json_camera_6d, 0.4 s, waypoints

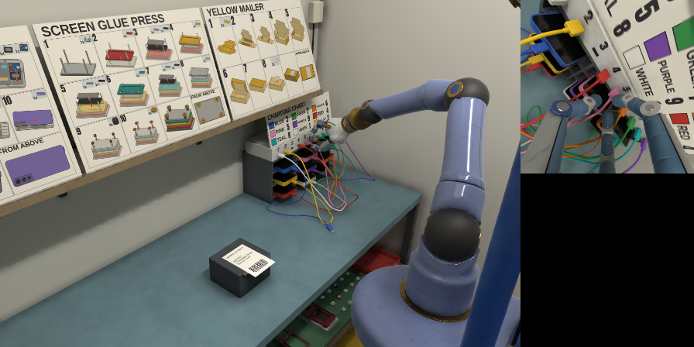R 191 -106 1490, -60 33 73, 33 -74 59, 21, tips 0 -18 147, 15 9 147, -17 10 147. Base. Camera 759, 0 -89 -45
{"arm": {"position": [0.191, -0.106, 1.490], "rotation": [-0.735, -0.590, -0.334, 0.325, -0.739, 0.590], "gripper": 0.021, "thumb": [0.000, -0.018, 0.147], "index": [0.015, 0.009, 0.147], "middle": [-0.017, 0.010, 0.147]}, "base": [0.000, 0.000, 0.000]}

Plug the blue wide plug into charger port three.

{"arm": {"position": [0.193, -0.108, 1.487], "rotation": [-0.735, -0.589, -0.334, 0.324, -0.739, 0.591], "gripper": 0.022, "thumb": [0.000, -0.019, 0.147], "index": [0.017, 0.010, 0.147], "middle": [-0.017, 0.009, 0.147]}, "base": [0.000, 0.000, 0.001]}
